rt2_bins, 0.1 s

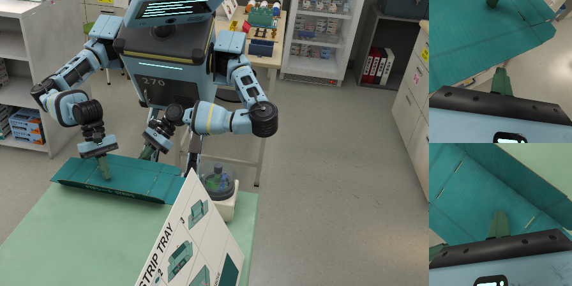R 615 -42 17, 31 35 -88, 76 -65 1, 0. L 469 16 -21, 57 -47 -67, -63 -78 1, 0. Base. Camera 1519 444 824, -82 -13 -56, -20 98 6

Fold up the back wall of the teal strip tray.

0 128 128 128 128 128 128 255 129 128 133 128 128 128 255 128 128 128
